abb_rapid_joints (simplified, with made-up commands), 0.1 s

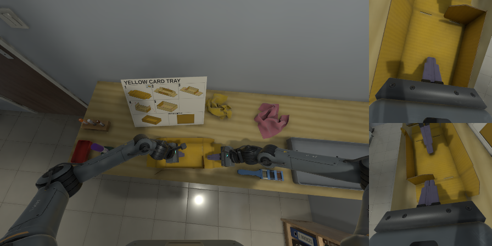R joints 60 55 -121 102 -5 13 -142, 327 -139 830, 4 76 -64, 100 -5 0, 0. L joints 32 33 -73 96 -47 -28 -144, 346 17 799, 4 -47 -88, -100 -7 -1, 0. Torso joints 521. Base. Head 0 69. Camera 216 0 1628, 36 0 -93, 0 -100 0
T_ROB_R: MoveAbsJ [60.2,55.1,-120.9,101.9,-5.3,13.3,-142.5], v10, fine, tool0;
T_ROB_R: g_MoveTo 0.0;
T_ROB_L: MoveAbsJ [31.8,32.6,-73.2,96.1,-46.9,-27.7,-144.2], v10, fine, tool0;
T_ROB_L: g_MoveTo 0.0;
Set_torso [521.3];
Set_base [0.0,0.0,0.0];
Set_head [0.0,68.8];

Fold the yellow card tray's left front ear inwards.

T_ROB_R: MoveAbsJ [64.0,57.0,-118.3,99.6,-8.5,16.9,-138.7], v400, fine, tool0;
T_ROB_R: g_MoveTo 5.0;
T_ROB_L: MoveAbsJ [31.4,32.4,-73.4,95.6,-46.3,-27.6,-144.5], v50, fine, tool0;
T_ROB_L: g_MoveTo 0.1;
Set_base [0.0,0.1,0.0];
